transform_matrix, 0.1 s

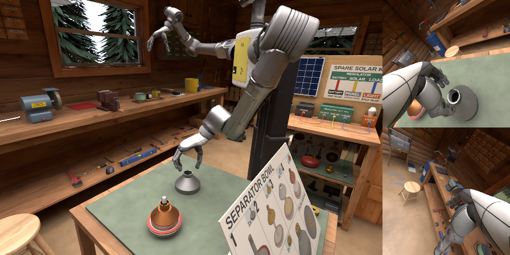R 565 -300 569, 1 0 -100, 100 0 1, 104, tips 9 -10 133, 25 112 135, 7 113 135, -11 113 131. L 438 385 117, 0 0 -100, -100 6 0, 52, tips 13 -17 134, 25 -85 135, 7 -85 136, -11 -86 131. Base. Camera 521 1078 525, -12 -94 -33, -99 12 2
right matrix: 0.000 1.000 0.006 0.565 1.000 0.000 -0.002 -0.300 -0.002 0.006 -1.000 0.569; gripper: 0.104; thumb: 0.009 -0.010 0.133; index: 0.025 0.112 0.135; middle: 0.007 0.113 0.135; ring: -0.011 0.113 0.131
left matrix: -0.055 -0.998 -0.003 0.438 -0.998 0.055 0.000 0.385 0.000 0.003 -1.000 0.117; gripper: 0.052; thumb: 0.013 -0.017 0.134; index: 0.025 -0.085 0.135; middle: 0.007 -0.085 0.136; ring: -0.011 -0.086 0.131
base: 0.000 0.000 0.000

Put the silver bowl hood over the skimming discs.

right matrix: 0.001 1.000 0.005 0.565 1.000 -0.001 -0.002 -0.300 -0.002 0.005 -1.000 0.569
left matrix: -0.051 -0.999 -0.002 0.438 -0.999 0.051 0.000 0.385 0.000 0.002 -1.000 0.117; index: 0.024 -0.085 0.135
